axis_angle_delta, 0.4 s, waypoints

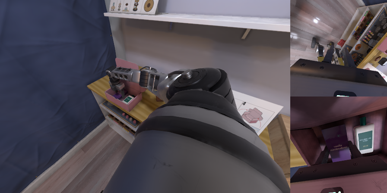R 517 -478 835, -1 -9 -100, -99 11 0, 58. L 354 175 940, 7 -40 -91, 16 -90 40, 30. Base. Head -62 44. Camera 79 -73 1352, 34 -64 -69, -88 -47 0

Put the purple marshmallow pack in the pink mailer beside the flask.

right position: -0.1 -0.2 -1.5; rotation: -0.30 -0.93 0.22 0.1; gripper: 5.6
left position: 0.0 0.0 0.0
base: 0.0 0.0 0.0
head: 0.1 0.0
